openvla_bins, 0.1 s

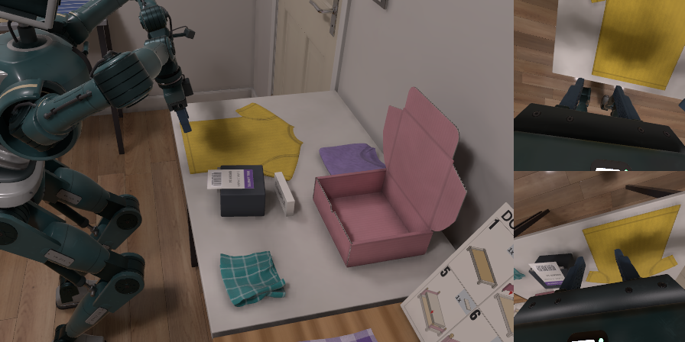R -190 -132 1276, 20 74 64, -22 -60 77, 54. L -239 -257 1431, 20 74 64, 23 60 -76, 55. Base. Camera 830, 3 -79 -61

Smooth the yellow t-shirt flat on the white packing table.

132 135 134 128 125 130 113 132 136 132 127 126 130 118 128 128 128
